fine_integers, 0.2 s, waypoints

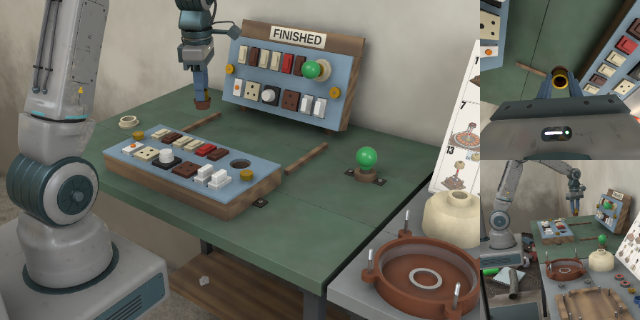R 524 103 115, 1 0 -100, -86 -50 -1, 29. Camera -324 -735 565, 67 58 -47, 64 -77 -4
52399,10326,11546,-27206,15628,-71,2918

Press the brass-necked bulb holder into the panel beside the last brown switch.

49165,4510,11626,-27248,15658,-36,1836
